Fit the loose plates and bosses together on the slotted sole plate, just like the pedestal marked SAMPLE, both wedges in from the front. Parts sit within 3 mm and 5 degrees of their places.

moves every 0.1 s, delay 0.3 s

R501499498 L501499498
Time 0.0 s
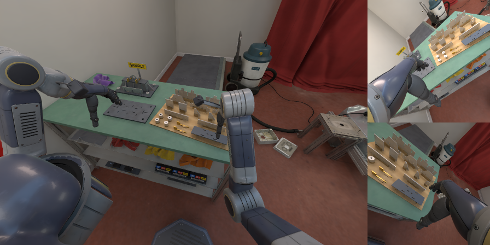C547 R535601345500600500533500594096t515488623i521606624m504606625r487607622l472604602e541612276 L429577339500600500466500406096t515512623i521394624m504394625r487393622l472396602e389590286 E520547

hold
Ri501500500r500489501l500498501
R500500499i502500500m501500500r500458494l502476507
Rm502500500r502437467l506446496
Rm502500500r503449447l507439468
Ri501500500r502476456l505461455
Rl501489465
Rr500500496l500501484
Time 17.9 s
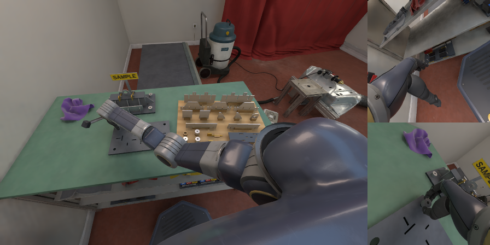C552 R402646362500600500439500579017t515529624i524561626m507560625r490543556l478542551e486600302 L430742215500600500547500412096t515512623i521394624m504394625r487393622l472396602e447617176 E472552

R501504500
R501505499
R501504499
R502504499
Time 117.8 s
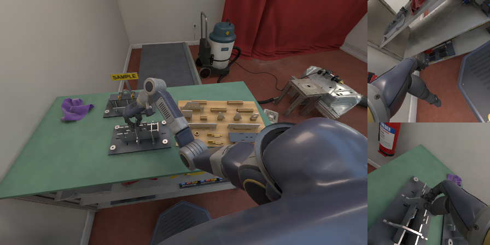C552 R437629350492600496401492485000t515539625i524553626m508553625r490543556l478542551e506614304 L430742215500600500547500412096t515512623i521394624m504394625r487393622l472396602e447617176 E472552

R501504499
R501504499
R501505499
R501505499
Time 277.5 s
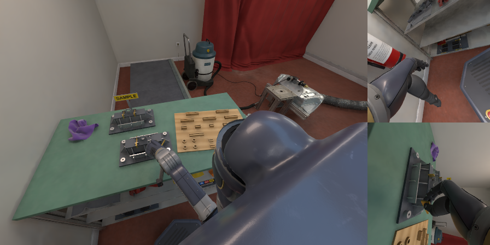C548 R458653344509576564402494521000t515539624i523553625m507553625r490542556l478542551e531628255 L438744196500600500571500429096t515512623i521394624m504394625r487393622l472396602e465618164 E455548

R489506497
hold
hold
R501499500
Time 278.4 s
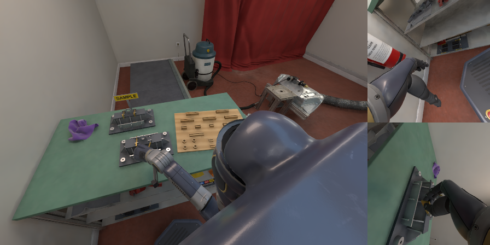C548 R446655341497576565400493503000t515539624i524553625m506553625r490542556l478542551e532629261 L438744195500600500571500429096t515512623i521394624m504394625r487393622l472396602e465618164 E455548

R498501503
R499499502
R499500501
R500500500500498500500
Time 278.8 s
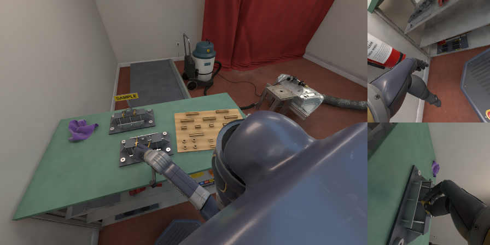C548 R445656342498575566400493506000t515539624i524553625m505553625r490543556l478542551e531630262 L438744195500600500571500429096t515512623i521394624m504394625r487393622l472396602e465618164 E455548

R501500500500495500500
R504500500500493500500
R506500500500492500500
R507499500500492500500
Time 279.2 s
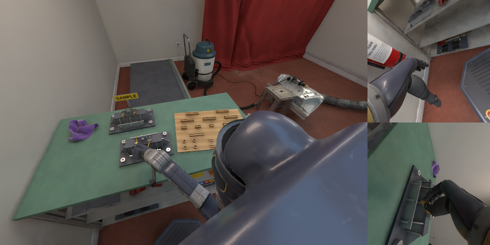C548 R444656343496575566400493502000t515539624i524553625m505553625r490543556l478542551e531630263 L438744195500600500571500429096t515512623i521394624m504394625r487393622l472396602e465618164 E455548

R507499501500492500500
R507500501500492500500
R507500502500492500500
R506500502500492500500
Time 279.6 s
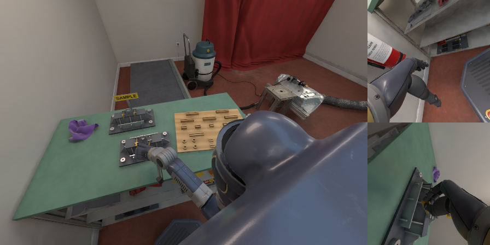C548 R446656343488575565401493490000t515539624i524553625m505553625r490543556l478542551e532629261 L438744195500600500571500429096t515512623i521394624m504394625r487393622l472396602e465618164 E455548

R506500503500493500500
R506500502500494500500
hold
hold
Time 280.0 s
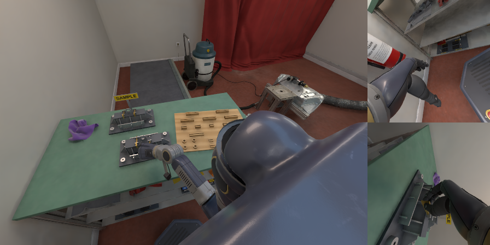C548 R449656344480575563403493478000t515539624i524553625m505553625r490543556l478542551e531629261 L438744195500600500571500429096t515512623i521394624m504394625r487393622l472396602e465618164 E455548

hold
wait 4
R502499500500499500500
R503500502499495500500
R504500504499492501500
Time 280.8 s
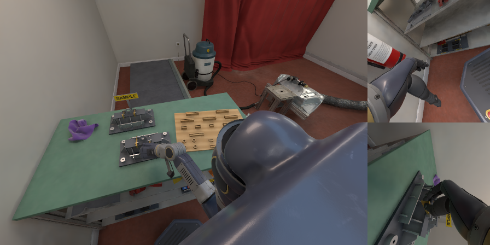C548 R449656344479575562403493475000t515539624i524553625m505553625r490543556l478542551e531630261 L438744195500600500571500429096t515512623i521394624m504394625r487393622l472396602e465618164 E455548

R504500505499494501500t500517494
R501500505
R499500506
R499499505
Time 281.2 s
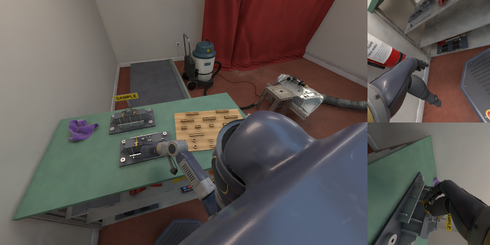C548 R451656345473576559406492467000t515539624i524553625m505553625r490543556l478542551e530630264 L438744195500600500571500429096t515512623i521394624m504394625r487393622l472396602e465618164 E455548

R499499505
R499499505
R499500505
R499500505500501500500
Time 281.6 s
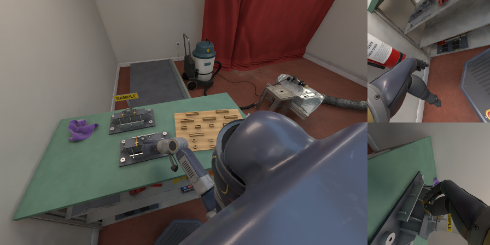C548 R450656348473576559406492467000t514539624i524553625m505553625r490543556l478542551e529631267 L438744195500600500571500429096t515512623i521394624m504394625r487393622l472396602e465618164 E455548

R499500505
R499500505
R499499505
R499499505
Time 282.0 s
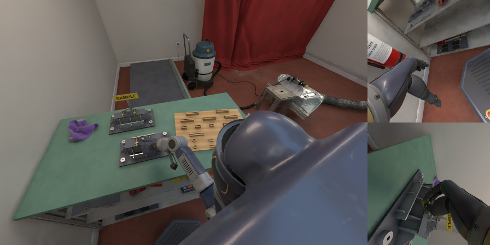C548 R449656350473576559406492468000t514539624i524553625m505553625r490543556l478542551e529631269 L438744195500600500571500429096t515512623i521394624m504394625r487393622l472396602e465618164 E455548

R500500505
R502500503500497500500
R503500502500494500500
R503500502500492500500
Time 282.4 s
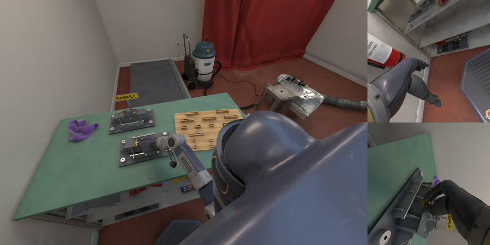C548 R449656352473576559406492468000t514539624i524553625m505553625r490543556l478542551e528631271 L438744195500600500571500429096t515512623i521394624m504394625r487393622l472396602e465618164 E455548

R503500503500494500500
R500500502500500500500
R498500502500505500500
R497499503
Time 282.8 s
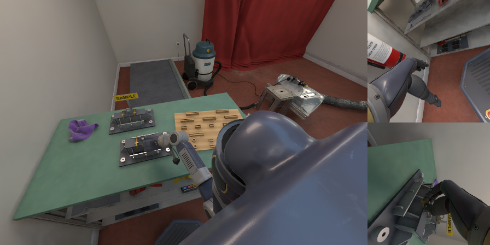C548 R450656353468576557409492459000t514540624i524554625m505553625r490543556l478542551e527632274 L438744195500600500571500429096t515512623i521394624m504394625r487393622l472396602e465618164 E455548

R498499504500502500500
R499500505
R499500505
R499500505
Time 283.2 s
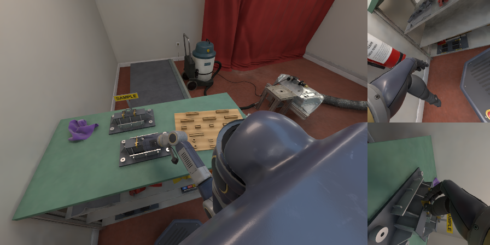C548 R449656355471576558407492464000t514539624i524553625m505553625r490543556l478542551e527632274 L438744195500600500571500429096t515512623i521394624m504394625r487393622l472396602e465618164 E455548

R499500505
R499500504500501501500
hold
Rt500517493i497491496m500492496
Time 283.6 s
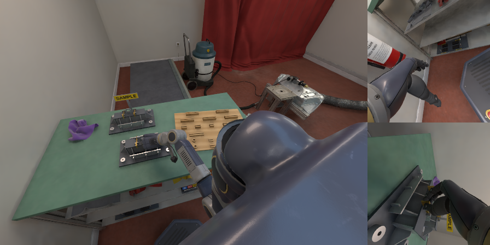C548 R448656357471576558407492464000t514539624i524553625m505553625r490543556l478542551e527632277 L438744195500600500571500429096t515512623i521394624m504394625r487393622l472396602e465618164 E455548

hold
hold
Rt500511496i499494498m500495498
Rt500503499i500499499m500499499
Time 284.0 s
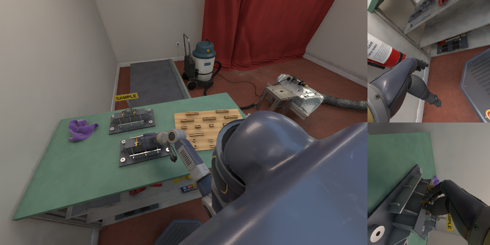C548 R448656358471576558407491465000t514539624i524553625m505553625r490543556l478542551e527632277 L438744195500600500571500429096t515512623i521394624m504394625r487393622l472396602e465618164 E455548

Rt500499500i500501500m500501500
Rt500498500i500502500m500502500
Rt500497500i500503500m500503500
Rt500495500i500506500m500506500r500500501l500500501
Rt501495500i500506500m500506500r500500503l501498503
Rr500499504l500499503
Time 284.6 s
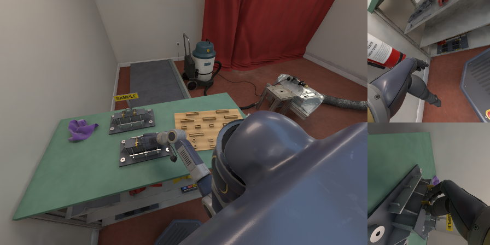C548 R448656358471576558407491465003t514537624i523555625m506555625r490543556l478542551e527632277 L438744195500600500571500429096t515512623i521394624m504394625r487393622l472396602e465618164 E455548

R501499500r500498507l501498505
Rr500499504l500499503
R501494500m501501500r500501503
R502479500r500500502l500500502
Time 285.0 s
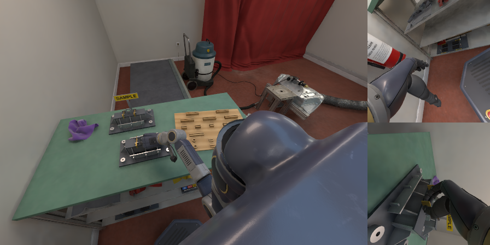C548 R448656358471576558407491465014t515532624i523561625m506561625r490542559l478541554e527632277 L438744195500600500571500429096t515512623i521394624m504394625r487393622l472396602e465618164 E455548

R507466500r500500502
R518463502
R530468504r500499501l501500502
R539478505r500499501
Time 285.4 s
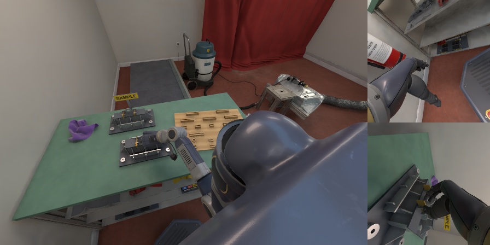C548 R449648358471576559407491465015t515532624i523561625m507562625r490541564l478539558e526632278 L438744195500600500571500429096t515512623i521394624m504394625r487393622l472396602e465618164 E455548

R544486506
R546490506r500500501
R546490507
R546490507
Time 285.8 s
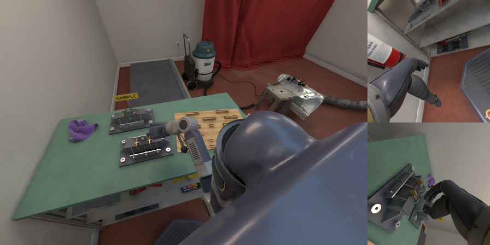C548 R465637360471576559407491465015t515532624i523561625m507562625r490540565l479539559e526632278 L438744195500600500571500429096t515512623i521394624m504394625r487393622l472396602e465618164 E455548

R547490507
R547490507
R546491507
R546491507e508498520
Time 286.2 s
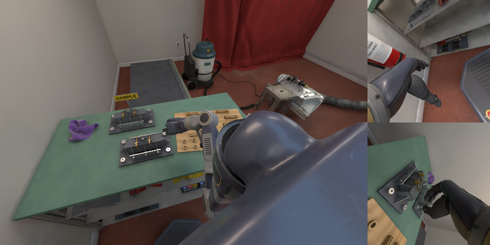C548 R485632363471576559407491465015t515532624i523561625m507562625r490540566l479539560e525632281 L438744195500600500571500429096t515512623i521394624m504394625r487393622l472396602e465618164 E455548

R546490507
R543491506
R534492505
R518496502
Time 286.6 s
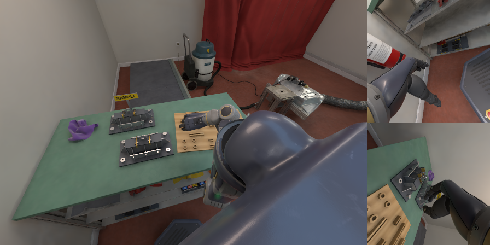C548 R506628366471576559407491465015t515532624i523561625m507562625r490540566l479539560e528631289 L438744195500600500571500429096t515512623i521394624m504394625r487393622l472396602e465618164 E455548

R505499500
hold
hold
hold
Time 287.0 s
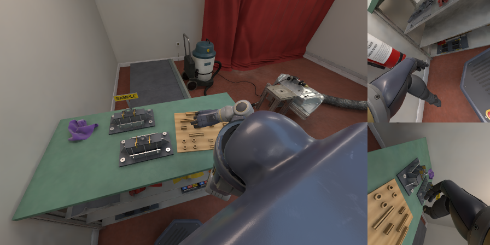C548 R515626367471576558407491465015t515532624i523561625m507562625r490540566l479539560e530630294 L437744195500600500571500429096t515512623i521394624m504394625r487393622l472396602e465618163 E455548

hold
hold
hold
hold
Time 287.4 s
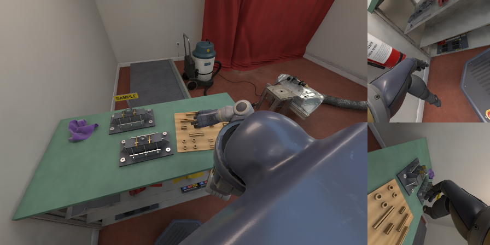C548 R515626367471576558407491465015t515532624i523561625m507562625r490540566l479539560e530630294 L438744195500600500571500429096t515512623i521394624m504394625r487393622l472396602e465618164 E455548

hold
hold
hold
hold
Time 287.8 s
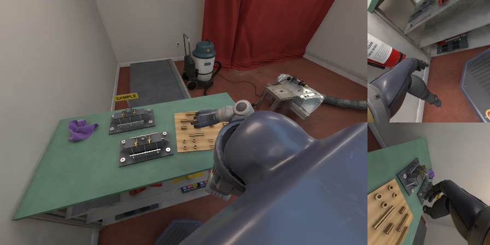C548 R515626367471576558407491465015t515532624i523561625m507562625r490540566l479539560e530630294 L437744195500600500571500429096t515512623i521394624m504394625r487393622l472396602e465618164 E455548

hold
hold
hold
hold
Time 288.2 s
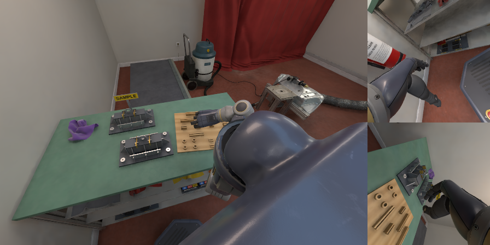C548 R515626367471576558407491465015t515532624i523561625m507562625r490540566l479539560e530630294 L437744195500600500571500429096t515512623i521394624m504394625r487393622l472396602e465618164 E455548

done
